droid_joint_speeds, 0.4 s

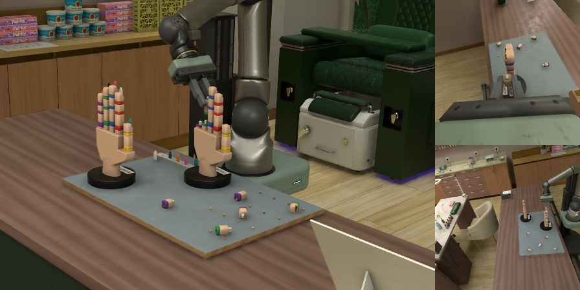R joints 51 -16 -33 123 40 64 -91, 190 -324 220, 71 -9 -70, -15 -99 -3, 18. Torso joints 318. Base. Camera 1485 -1541 670, -68 66 -30, 69 72 3

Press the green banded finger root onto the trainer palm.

[-0.03, 0.08, -0.08, 0.03, 0.13, -0.03, -0.21, 1.00, 0.000, 0.000, 0.000, 0.000]
